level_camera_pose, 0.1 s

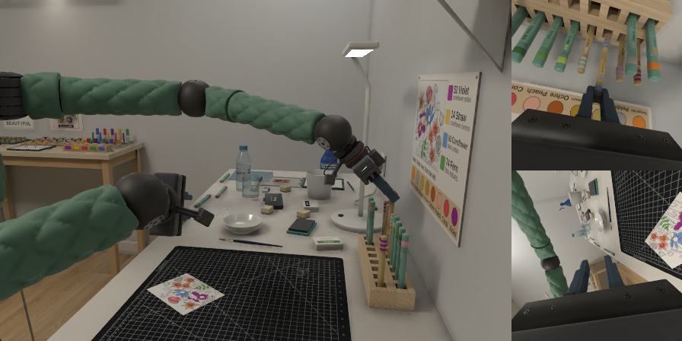R -144 255 783, 16 34 93, -6 94 -34, 28. L 331 272 928, 70 71 -12, 17 0 99, 14. Base. Camera 457, 0 22 97, 100 0 0
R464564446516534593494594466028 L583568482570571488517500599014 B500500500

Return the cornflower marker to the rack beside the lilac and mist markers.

L583569482570571488517500599000
